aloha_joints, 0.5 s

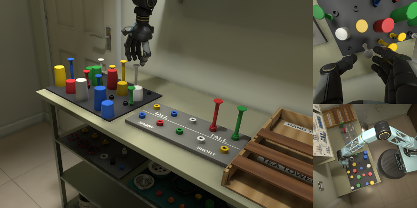R joints 19 46 22 86 -11 49 -77, 821 -34 173, 2 12 -99, 17 98 12, 43, tips 0 -34 176, 30 32 178, 0 32 178, -30 32 178. Torso joints 609. Camera -3 -940 540, 65 61 -44, 70 -71 6
[0.338, 0.809, 0.381, 1.505, -0.197, 0.862, -1.345, 0.28, 0.000, -0.034, 0.176, 0.030, 0.032, 0.178, 0.000, 0.032, 0.178, -0.030, 0.032, 0.178, 0.609]

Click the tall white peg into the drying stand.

[0.319, 0.812, 0.382, 1.506, -0.196, 0.854, -1.329, 0.28, 0.000, -0.034, 0.176, 0.030, 0.032, 0.178, 0.000, 0.032, 0.178, -0.030, 0.032, 0.178, 0.609]
